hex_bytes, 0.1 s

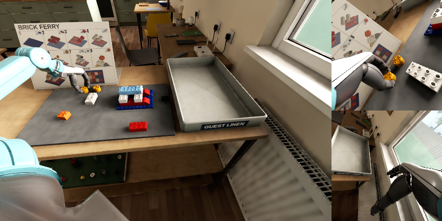R 284 77 132, 0 100 0, 56 0 83, 96, tips 15 -12 123, 21 106 124, 4 106 125. L -401 394 542, 0 100 0, -28 0 -96, 25, tips 15 -26 125, 21 -66 126, 4 -66 126. Base. Camera 427, 0 71 70, 100 0 0

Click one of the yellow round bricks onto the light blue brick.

800800800800800800000800800800800800800800800800800800800800800800E778008008008008008007FE8187F8800800800
